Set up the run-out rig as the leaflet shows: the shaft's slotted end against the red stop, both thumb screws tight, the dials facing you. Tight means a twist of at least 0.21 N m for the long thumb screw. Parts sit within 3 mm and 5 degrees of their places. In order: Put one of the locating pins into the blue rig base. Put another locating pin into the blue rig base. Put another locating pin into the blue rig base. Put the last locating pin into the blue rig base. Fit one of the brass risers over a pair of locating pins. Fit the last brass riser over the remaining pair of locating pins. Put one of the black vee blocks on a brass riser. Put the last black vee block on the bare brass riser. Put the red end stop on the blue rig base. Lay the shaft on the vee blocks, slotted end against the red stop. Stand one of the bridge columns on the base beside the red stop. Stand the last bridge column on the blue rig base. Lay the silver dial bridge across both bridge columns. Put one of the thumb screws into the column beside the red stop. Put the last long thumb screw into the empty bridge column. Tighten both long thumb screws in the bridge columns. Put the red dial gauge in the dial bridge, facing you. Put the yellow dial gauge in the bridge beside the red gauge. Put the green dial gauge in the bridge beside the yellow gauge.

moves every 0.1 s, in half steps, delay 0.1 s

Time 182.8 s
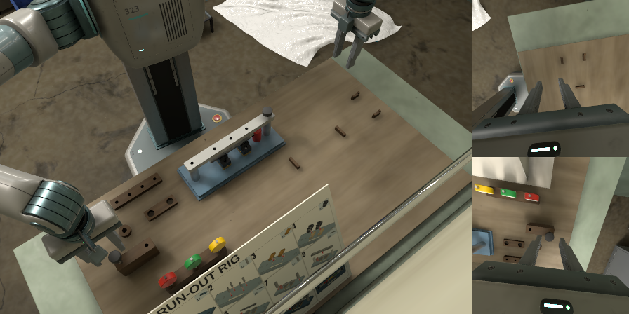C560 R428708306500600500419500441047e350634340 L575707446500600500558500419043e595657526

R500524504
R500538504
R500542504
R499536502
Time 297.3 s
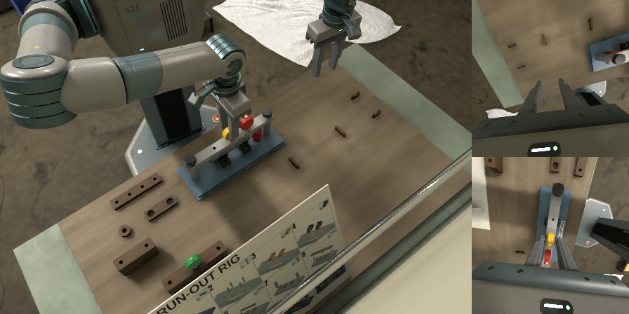C560 R493705387500600500441500581031e422613347 L559705435500600500411500454043e600657506

R487452456
R477474425500500500507
R470496399e438518472
R464508386e436526471
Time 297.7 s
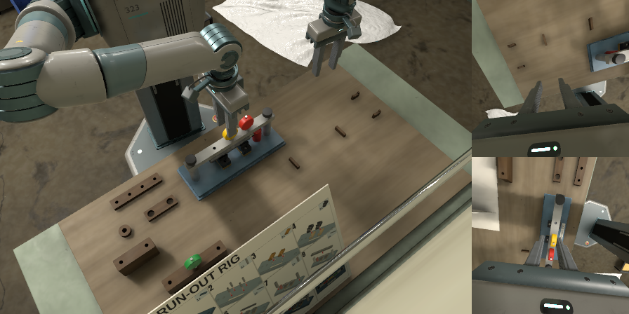C560 R491697377500600500441500581038e413613344 L559705435500600500411500454043e600657506

R465516384e440530473
R464518386
R464518386
R465518384
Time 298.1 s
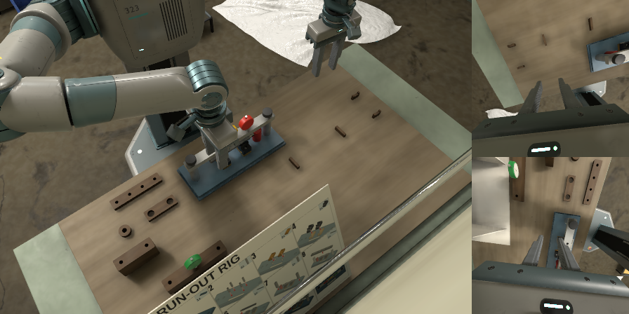C560 R485700356500600501441499581038e402619339 L559705435500600500411500454043e600657506

R466518382
R465520384
R465520384e471530487
R465520384e476528489
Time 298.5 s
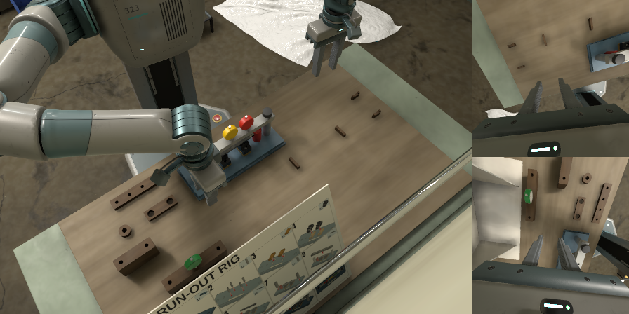C560 R479704334500600501441499581038e394625336 L559705435500600500411500454043e600657506

R466518386
R468518394
R472518410
R478518428
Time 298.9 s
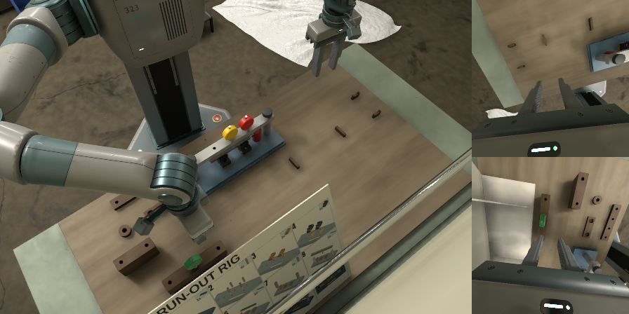C560 R474708314500600501441499581038e391630334 L559705435500600500411500454043e600657507

R486520454
R491518477
R496512494
hold
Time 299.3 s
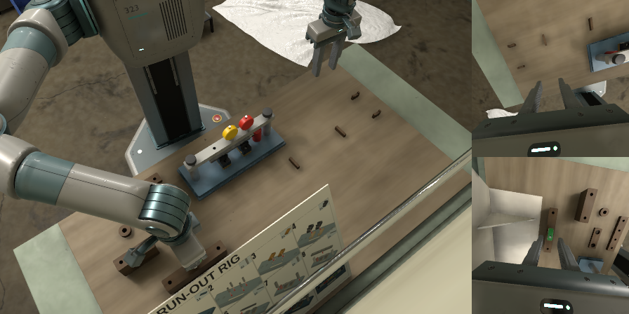C560 R472711306500600500441500581038e391633333 L559705435500600500411500454043e600657507

R497500501
hold
hold
R499510502
R500520504
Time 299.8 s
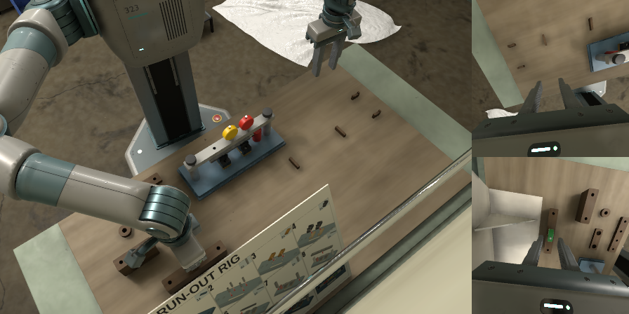C560 R472712306500600500441500581038e391633333 L559705435500600500411500454043e600657507

R500532504
R500538504
R499542504
R499542504
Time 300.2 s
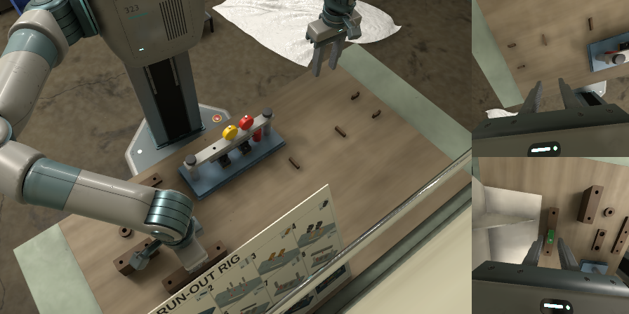C560 R472719306500600500441500581038e392637332 L559705435500600500411500454043e600657507

R497540501
R497540501e507516498
R497534501e507516498
R497522501
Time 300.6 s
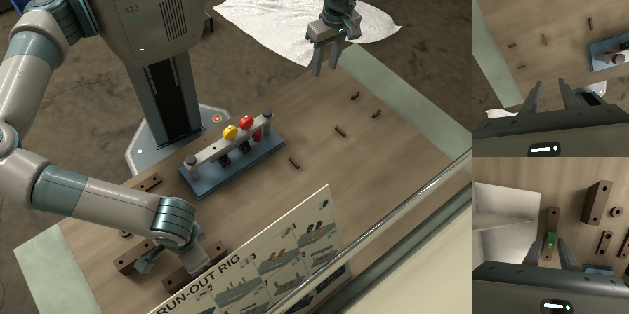C560 R472727306500600500441500581038e393640332 L559705435500600500411500454043e600657507

R498510499
hold
R497500501
R497498501500500500470
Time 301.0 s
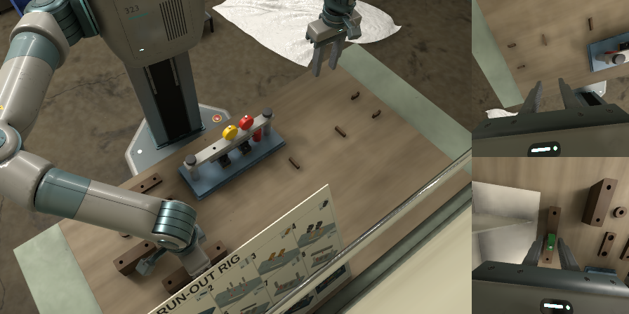C560 R472728306500600500441500581038e393641332 L559705435500600500411500454043e600657507

hold
R497498501
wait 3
R497486501
R497472501
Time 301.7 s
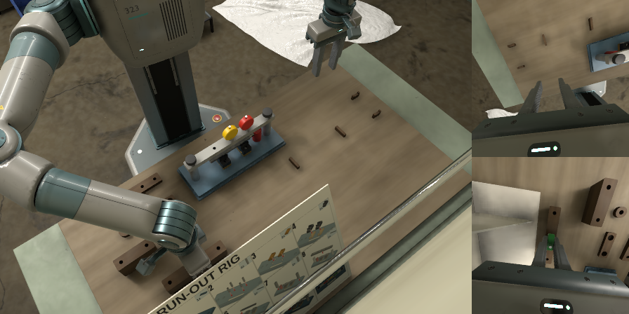C560 R472728306500600500441500581015e393641332 L559705435500600500411500454043e600657507

R497456501
R497446501
R497442501
R497442501
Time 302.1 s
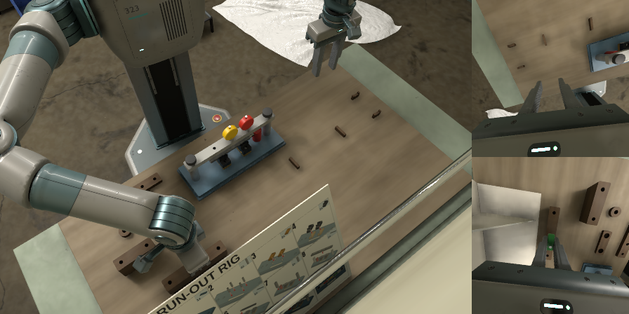C560 R472721306500600500441500581015e392637332 L559705435500600500411500454043e600657507

R499442508
R500444522
R504448551
R510454581e498462510
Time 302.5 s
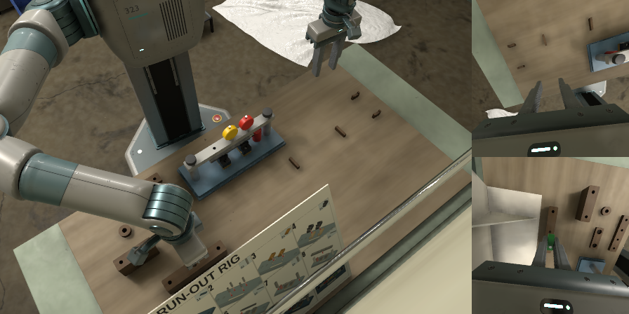C560 R472711308500600500441500581015e391631334 L559705435500600500411500454043e600657507

R512456603e498458512
R515456613e506458513
R513454616e510458514
R515456617
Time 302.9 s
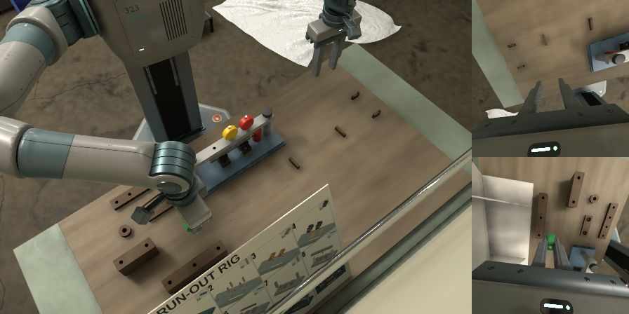C560 R475703327500600499441501581015e391623336 L559705435500600500411500454043e600657507

R515454617
R515454617
R513454618
R513454616e532454523
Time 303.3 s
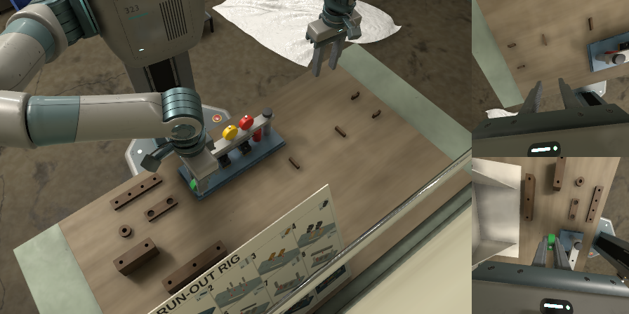C560 R478695348500600499441501581015e395615339 L559705435500600500411500454043e600657506

R515456617e537452527
R514460615e541454528
R513478606
R511502590
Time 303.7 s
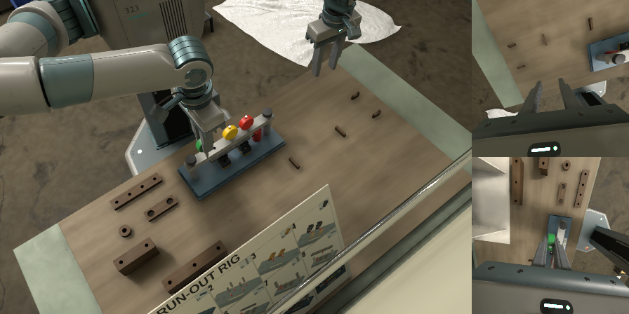C560 R481687369500600499441501581015e402606345 L559705435500600500411500454043e600657506

R505534560
R501554530
R498558510
R499546504501500498500
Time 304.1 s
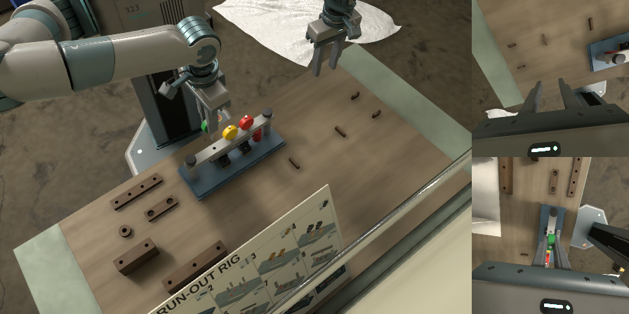C560 R483694379499600500441500581015e408609344 L559705435500600500411500454043e600657506

R497534503
R497522503
R497512501
hold
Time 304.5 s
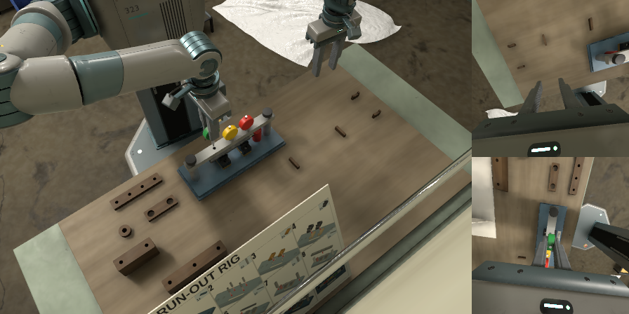C560 R483700379500600500441500581015e409612343 L559705435500600500411500454043e600657506

hold
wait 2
R497500501
R499502502
R499506502
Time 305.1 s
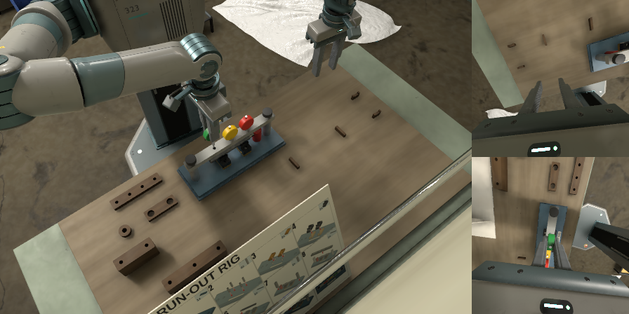C560 R483701379500600500441500581015e409612343 L559705435500600500411500454043e600657506

R497508501e504502500
R497510501e504502500
R497510501
R497512501
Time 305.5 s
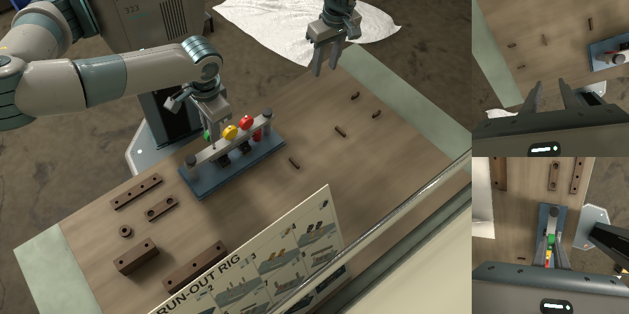C560 R483703379500600500441500581015e409612343 L559705435500600500411500454043e600657506

R497512501
R497512501
R497510501
R497510501
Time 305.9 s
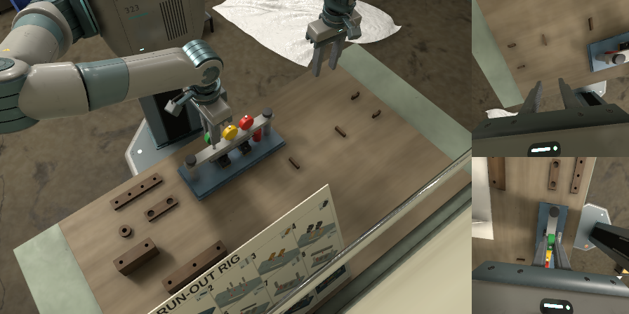C560 R483705379500600500441500581015e410614342 L559705435500600500411500454043e600657506

R497510501
R497510501
R497512501
R497512501
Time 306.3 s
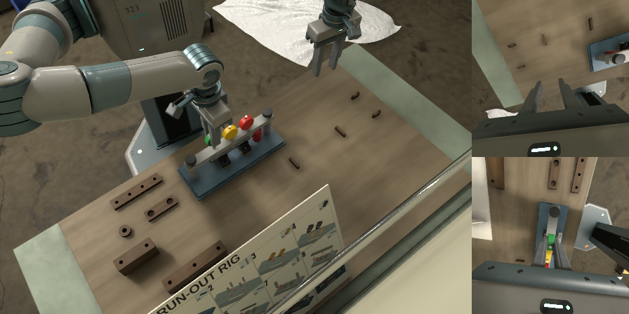C560 R483707379500600500441500581015e411615342 L559705435500600500411500454043e600657506

R496512500
R497510501
R497510501
R497510501
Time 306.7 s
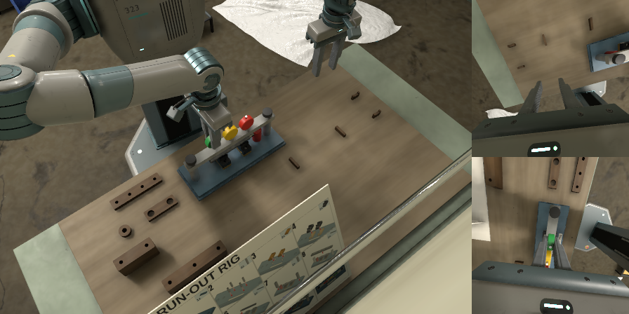C560 R483710379500600500441500581015e411617341 L559705435500600500411500454043e600657506

R497512501
R497510501
R497508501
R497504501
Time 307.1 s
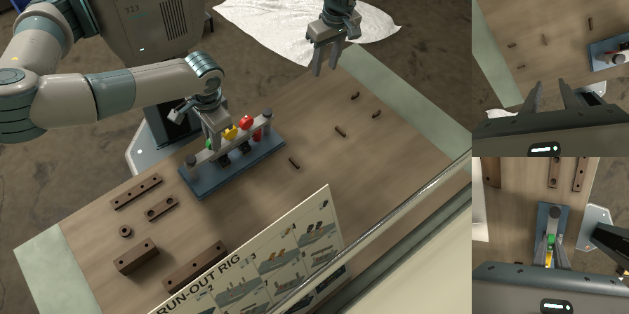C560 R483712379500600500441500581015e412618341 L559705435500600500411500454043e600657506

R497504501
hold
hold
R497498501
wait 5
R498498499500500500516
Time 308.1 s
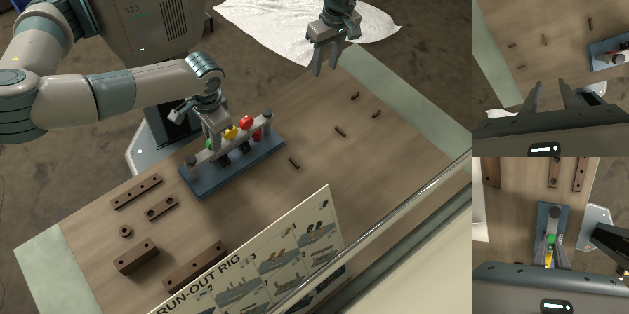C560 R483712379500600500441500581015e412618341 L559705435500600500411500454043e600657506

hold
hold
hold
R497492503
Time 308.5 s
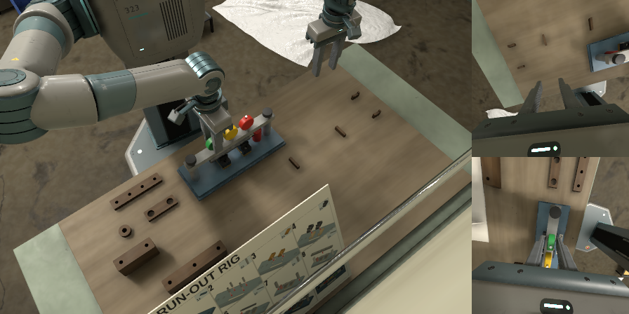C560 R483712379500600500441500581031e412618341 L559705435500600500411500454043e600657506

R497480503
R497462501
R497444501
R489432500
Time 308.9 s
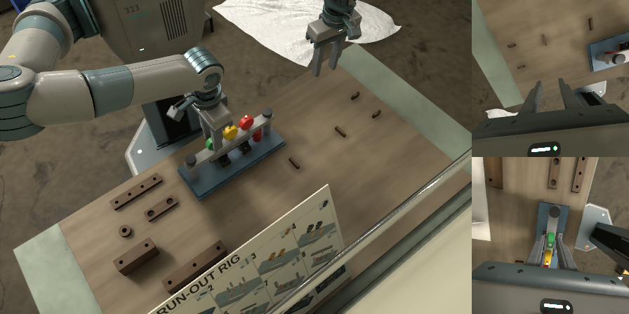C560 R483706379500600500441500581031e410615342 L559705435500600500411500454043e600657506

R476430501
R449440500
R416454500e416472500
R389464500e393478500
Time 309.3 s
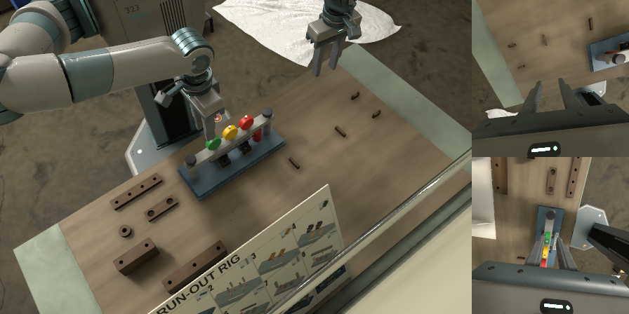C560 R475695379500600500441500581031e400609343 L559705435500600500411500454043e600657506

R376468500e380486499
R376470500e377494502
R380472499e378500507
R393478500e389504511
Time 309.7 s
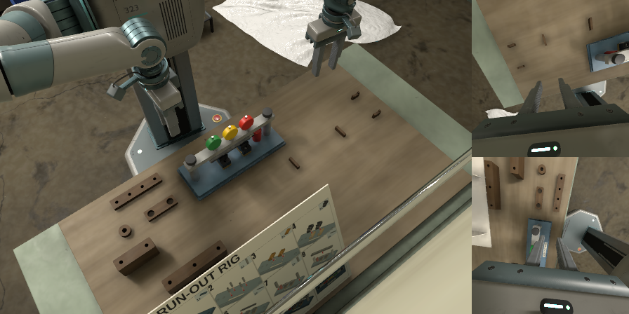C560 R453690379501600500441501581031e377607344 L559705435500600500411500454043e600657506

R409484502
R434494500
R461506500
R482512502
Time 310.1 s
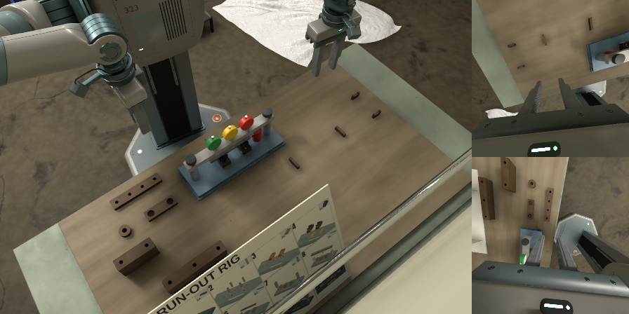C560 R440688379501600500441501581031e363608345 L559705435500600500411500454043e600657506

hold
R497502501
hold
hold
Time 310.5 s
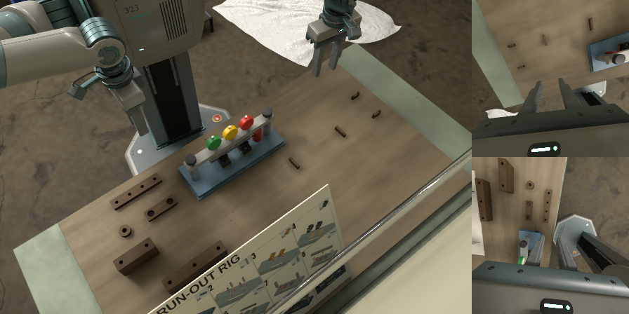C560 R440690379500600500441500581031e363609345 L559705435500600500411500454043e600657506

hold
hold
hold
hold
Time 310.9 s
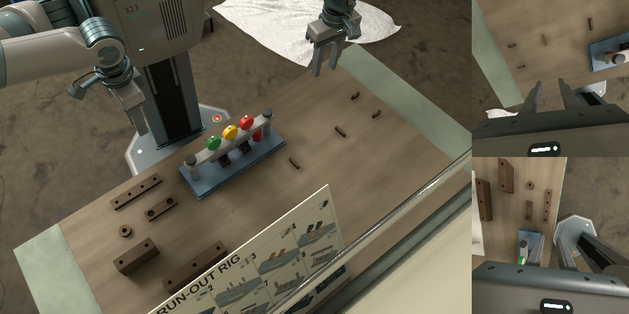C560 R440690379500600500441500581031e363609345 L559705435500600500411500454043e600657506

hold
hold
hold
hold
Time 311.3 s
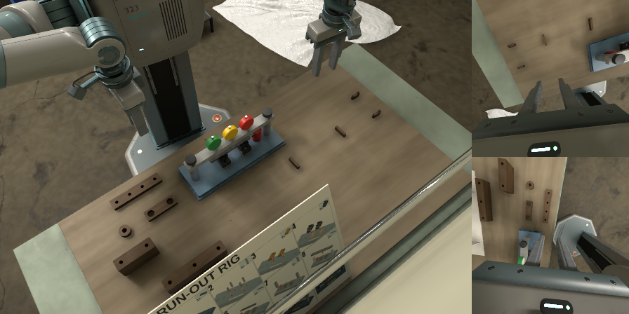C560 R440690379500600500441500581031e363609345 L559705435500600500411500454043e600657506

done
